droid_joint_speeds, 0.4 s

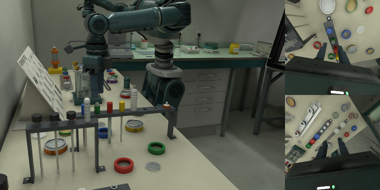R joints 86 85 -69 112 -84 106 60, 359 -418 329, 0 0 -100, -53 -85 0, 34. L joints 91 72 -100 66 -87 83 144, 456 574 204, -1 1 -100, -50 -87 -1, 36. Torso joints 496. Base. Camera 569 1323 449, -32 -89 -32, -95 32 5

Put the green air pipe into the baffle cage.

[0.00, 0.00, 0.00, 0.00, 0.00, 0.00, 0.00, 0.69, -0.14, -0.04, -0.01, -0.05, 0.06, -0.15, -0.03, 0.67, 0.000, 0.000, 0.000, 0.000]
